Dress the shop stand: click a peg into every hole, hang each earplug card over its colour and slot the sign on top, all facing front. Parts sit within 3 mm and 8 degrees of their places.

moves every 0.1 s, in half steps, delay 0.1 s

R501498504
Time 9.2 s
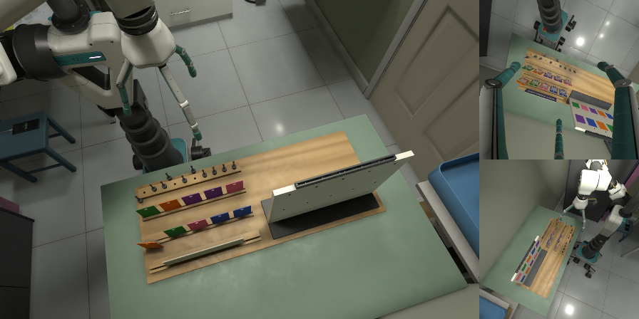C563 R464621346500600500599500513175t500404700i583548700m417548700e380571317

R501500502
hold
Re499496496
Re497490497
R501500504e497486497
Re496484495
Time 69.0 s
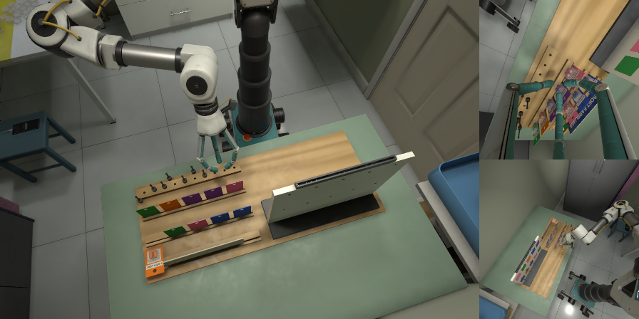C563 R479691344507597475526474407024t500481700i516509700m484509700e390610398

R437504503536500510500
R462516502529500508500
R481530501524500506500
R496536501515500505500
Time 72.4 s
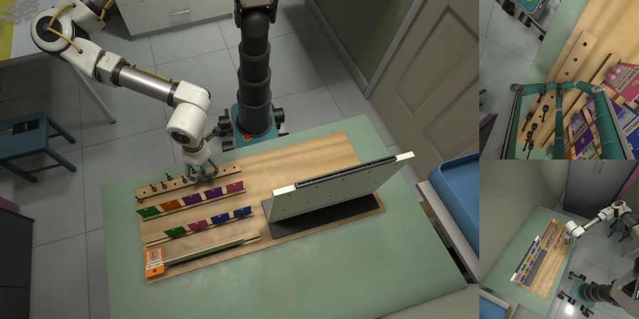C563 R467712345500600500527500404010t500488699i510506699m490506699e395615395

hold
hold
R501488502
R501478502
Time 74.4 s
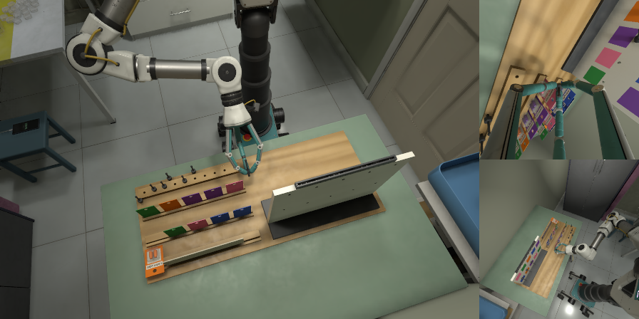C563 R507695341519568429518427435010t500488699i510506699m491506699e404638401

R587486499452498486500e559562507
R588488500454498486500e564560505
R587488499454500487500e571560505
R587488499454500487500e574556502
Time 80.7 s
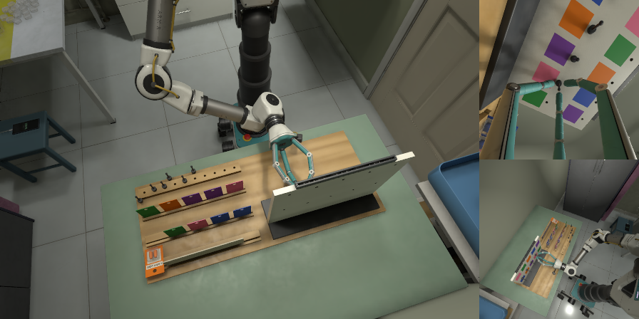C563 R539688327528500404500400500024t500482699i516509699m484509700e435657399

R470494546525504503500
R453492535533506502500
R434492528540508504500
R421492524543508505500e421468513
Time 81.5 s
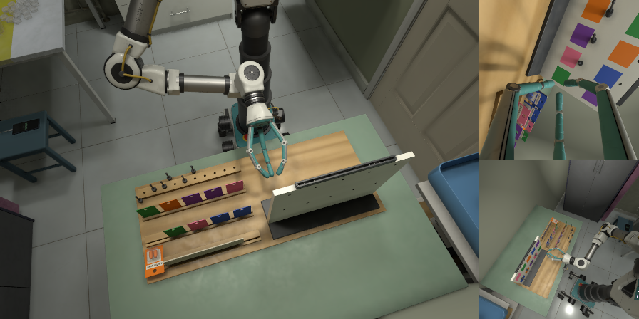C563 R517689336520543412503410456024t500482699i516509699m484509700e414649404

R413492518547510505500e427438505
R412492517547508505500
R412492517547508505500
R412494517547508505500
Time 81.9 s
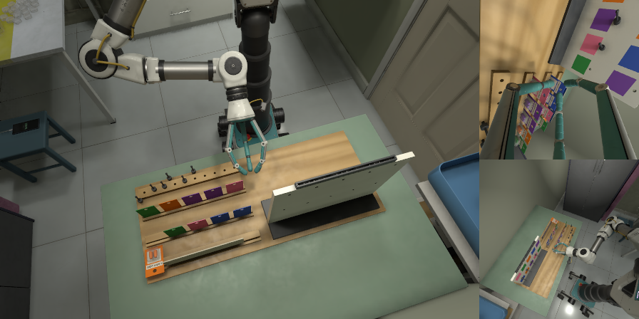C563 R501690340514566426503425434024t500482699i516509699m484509700e402638405

R413494514549510505500
R413496514550510507500
R413496512550510507500e444416504
R411496515549508505500
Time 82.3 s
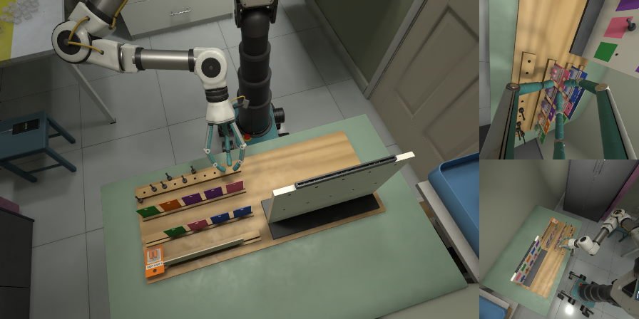C563 R485691343508584447501447415024t500482699i516509699m484509700e392626405

R411496515549508505500
R411498515549508505500
R413498514547508505500
R417498513545508506500
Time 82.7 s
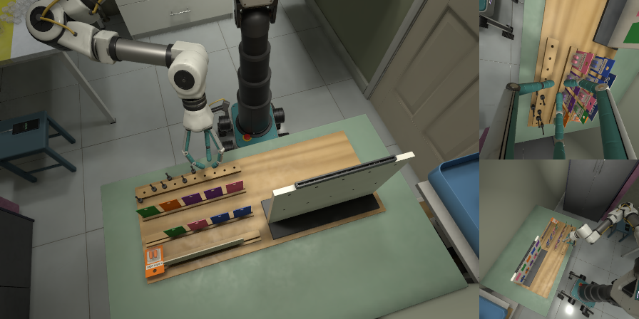C563 R470691346504596472498472404024t500482699i516509699m484509700e386614407

R427500511543508505500
R443506509538508505500
R465518505531506503500
R484530504522504502500
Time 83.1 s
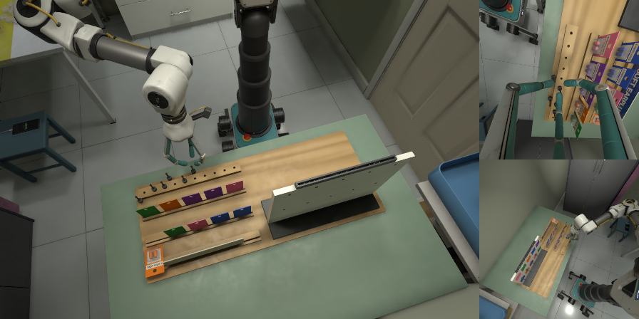C563 R459693349501600494494494400024t500482699i516509699m484509700e384610407

R496534501513502501500
R499532503
R501520502503500501500
hold
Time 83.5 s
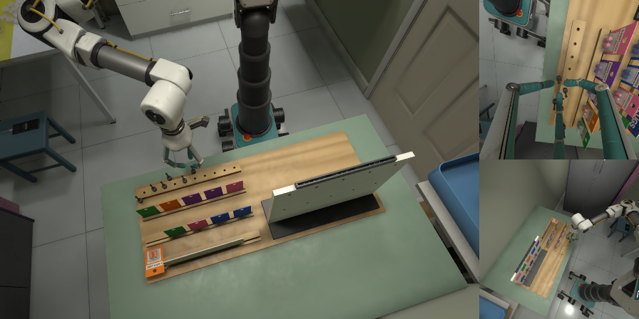C563 R458698349500600500493500400024t500482699i516509699m484509700e386612405

hold
hold
R501506504
R501514504
R502532506
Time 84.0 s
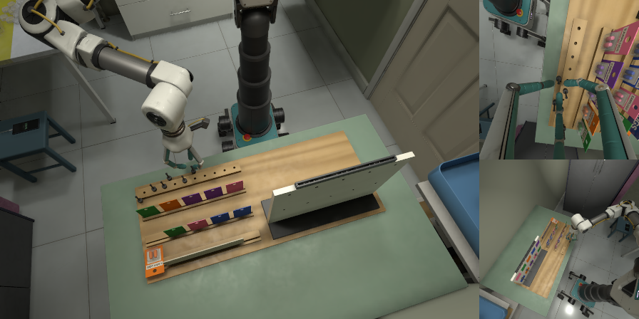C563 R458699349500600500493500400024t500482699i516509699m484509700e386613405

R503544503e503510501
R503554503
R503556503
R503546503
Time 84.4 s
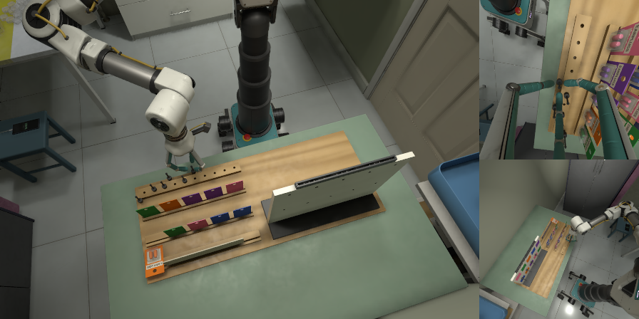C563 R458707349500600500493500400024t500482699i516509699m484509700e388615405

R501532504
R501516502
hold
hold
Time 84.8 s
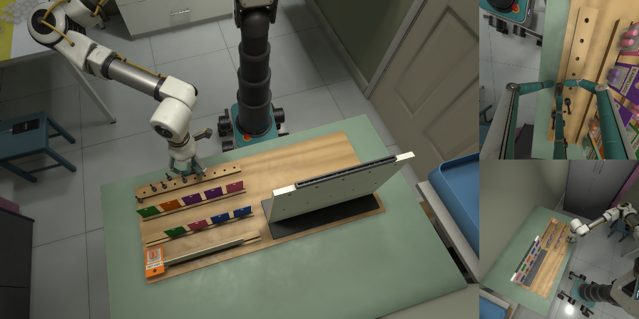C563 R458713349500600500493500400024t500482699i516509699m484509700e388617405

hold
Rt500504500i496498500m505497499
hold
Rt500504500m504497500
Rt500504500i496498500m503498500
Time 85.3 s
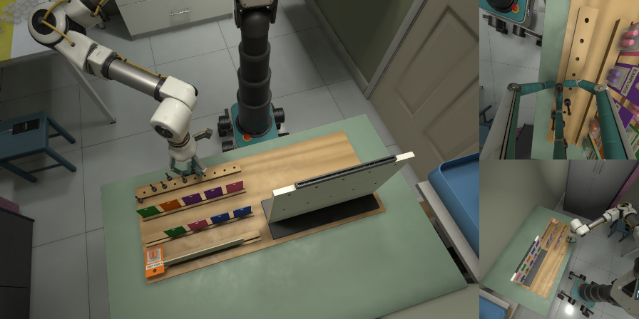C563 R458713349500600500493500400016t500485699i513507699m489507699e388617405

Rt500504500m503498500
Rt500501500m504498500
Rt500503499i497498499m504497499
Rt500507497i491495497m509495496
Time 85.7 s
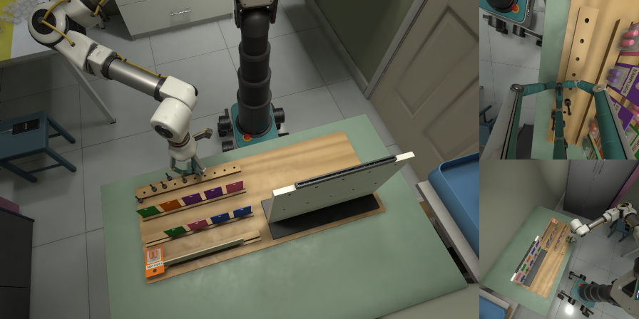C563 R458713349500600500493500400013t500487700i512507699m490506700e388617405

Rt500511496i486492495m513492494
hold
Ri487492495
hold
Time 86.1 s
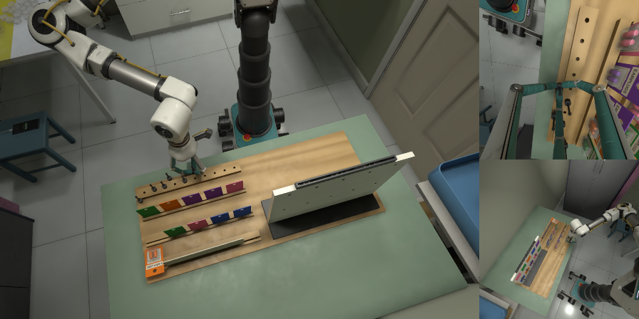C563 R458713350500600500493500400010t500489699i511506699m491506699e388617405

hold
R501490502
R501478502
R501464502494500500500
R503456503489498500500
R510452505478496500500
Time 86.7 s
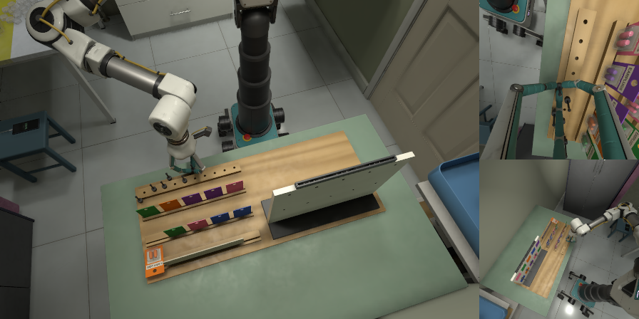C563 R458709349500600498493498400010t500489699i511506699m491506699e387616406

R522450502471494496500
R538450498462494495500
R553452493457492495500
R563454491454492496500
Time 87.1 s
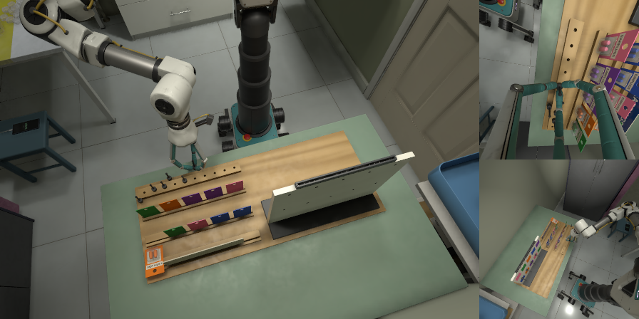C563 R463700348503598478496478402010t500489699i511506699m491506699e384614410

R567458489454492496500
R570462488453492495500
R570466488453492495500
R574472487453492495500e518542502
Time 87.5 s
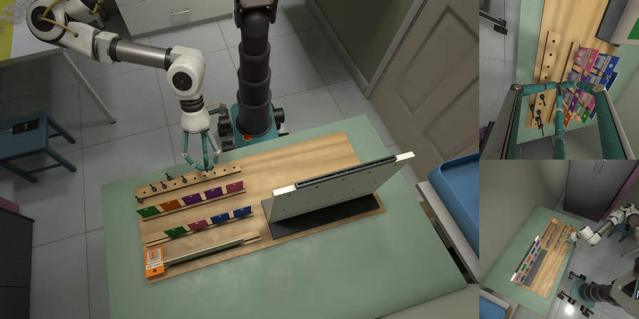C563 R474694344507588453500453412010t500489699i511506699m491506699e386620411

R576478486451492495500
R577482483451492495500
R577484483451492495500
R575484482451492495500
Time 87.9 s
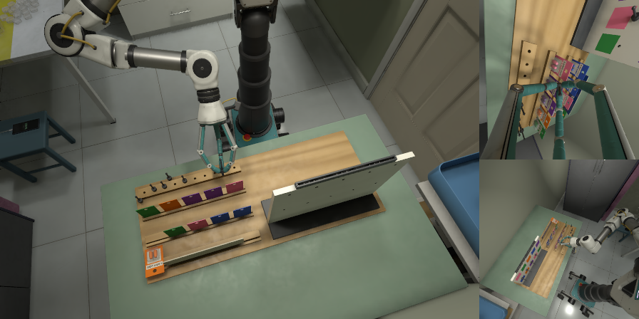C563 R487689339512572432502431428010t500489699i511506699m491506699e392630410

R575486482451492495500
R576490481451490495500e540554499
R576492481453490495500e544552498
R578496481453490495500e548550497
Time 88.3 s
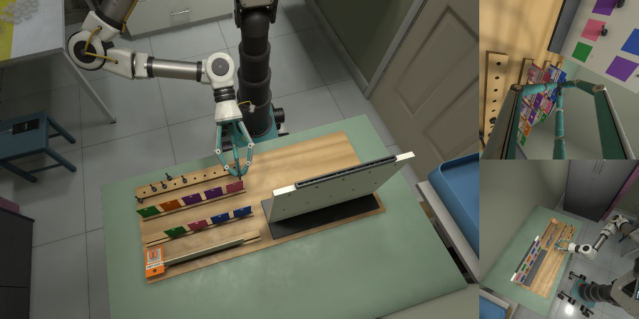C563 R500686335517550415503414449010t500489699i511506699m491506699e400641409

R576504479453492495500e552552497
R576512481451492495500e558550495
R576518479452492497500
R571520479454492496500
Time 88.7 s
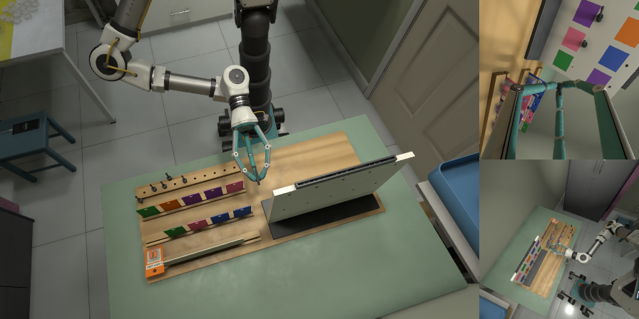C563 R513686330522525406502403475010t500489699i511506699m491506699e410650408

R564520477458492497500
R547514471466492496500
R532506466473494497500
R517500466
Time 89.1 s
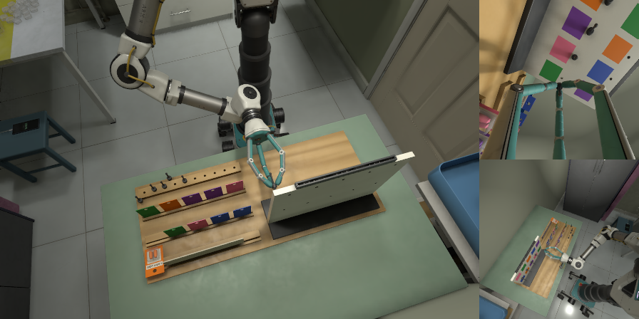C563 R522688325526504404500400496010t500489699i511506699m491506699e420656407

R512498470491498499500
R505498481
hold
hold
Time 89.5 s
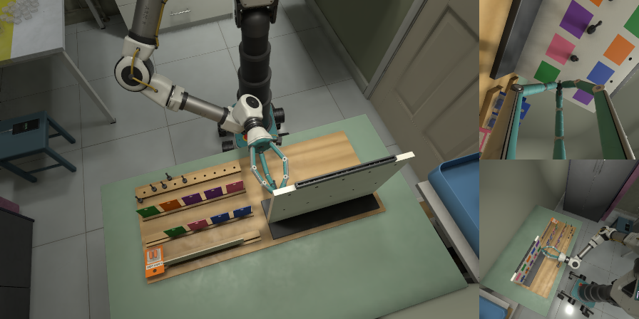C563 R523688321527500404500400500010t500489699i511506699m491505699e422656405

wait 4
R503498497500498500500
R505498490
R507496484e499488485
R507496484500498500500
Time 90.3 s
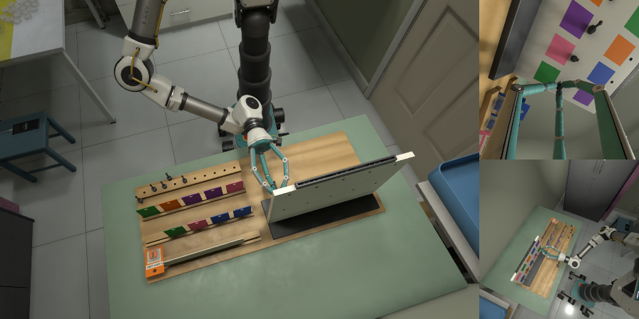C563 R523688320528500404500400500010t500489699i511506699m491505699e422655404

R506496487
R505498490
R505498492
R505498492t500508497i486492494m512492494
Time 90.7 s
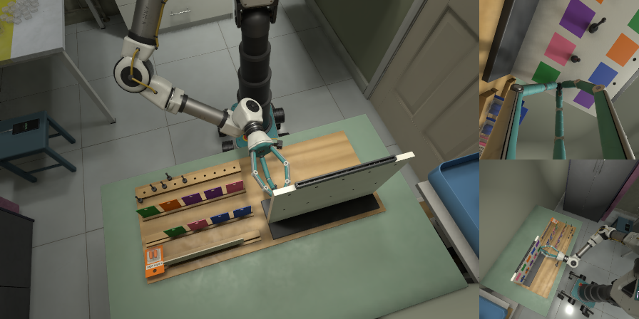C563 R524688317529500404500400500010t500489699i511506699m491505699e423654403

R505498492
hold
R503496497
Rt500509497i488493495m512493495
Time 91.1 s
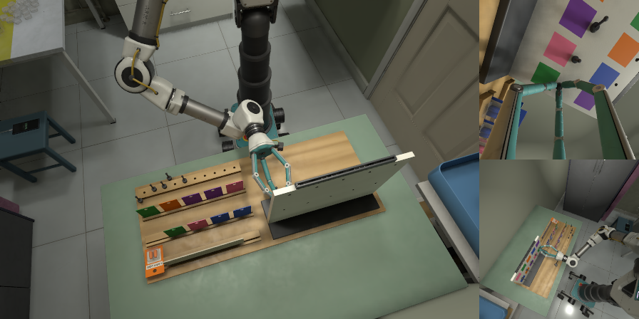C563 R525688316529500404500400500010t500488699i510506698m491505699e423654402

hold
R502498499
hold
hold
